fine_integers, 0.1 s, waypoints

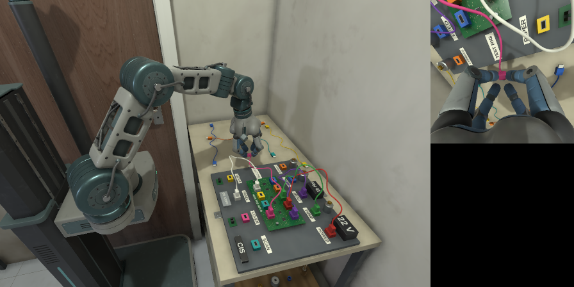R 534 42 71, 18 3 -98, -44 90 -5, 21, tips 0 -22 157, 22 0 157, 0 19 156, -18 0 156. Base. Camera 295 -598 562, 14 82 -56, 98 -20 -5
53368,4169,7058,-6727,28805,-172,2121,0,-2162,15660,2199,0,15662,0,1859,15582,-1844,0,15583,0,0,0

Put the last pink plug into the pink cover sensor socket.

54547,3326,7066,648,27804,-1639,1961,0,-2090,15657,1923,0,15566,0,1851,15585,-1922,0,15589,-1,1,0
